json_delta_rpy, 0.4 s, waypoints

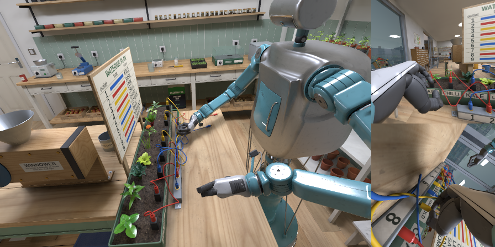R 547 -133 75, 98 1 -20, -1 100 1, 0, tips 17 37 106, 19 53 108, 6 44 63. L 442 334 170, 63 -43 -65, -76 -50 -41, 12, tips 17 -28 106, 17 -66 108, 6 -44 74. Base. Camera 481 696 652, 1 -84 -54, -100 3 -7

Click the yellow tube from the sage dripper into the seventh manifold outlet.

{"right": {"position": {"x": -2.3, "y": -5.1, "z": -18.5}, "rotation": {"roll": -0.2, "pitch": 0.6, "yaw": -0.2}, "thumb": {"thumb_x": 3.3, "thumb_y": 19.2, "thumb_z": -12.7}, "index": {"index_x": 4.1, "index_y": -19.2, "index_z": -14.2}, "middle": {"middle_x": 0.0, "middle_y": 0.0, "middle_z": -0.1}}, "left": {"position": {"x": 0.6, "y": -0.2, "z": -0.2}, "grip": 0.13, "thumb": {"thumb_x": -0.4, "thumb_y": 0.5, "thumb_z": 0.1}, "index": {"index_x": -0.3, "index_y": 0.0, "index_z": -0.1}, "middle": {"middle_x": -0.4, "middle_y": -0.1, "middle_z": -0.7}}}
